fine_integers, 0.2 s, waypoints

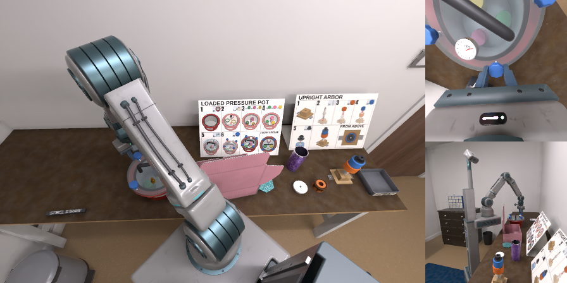R 554 -27 154, 2 0 -100, 6 100 0, 31. Base. Head -47 50. Camera -7 95 821, 43 -47 -77, -73 -68 1
55367,-2662,15447,943,31242,34,3120,0,0,0,-8192,8732

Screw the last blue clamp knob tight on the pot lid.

55365,-2794,15294,9167,30020,153,0,0,1,-6,-8197,8732
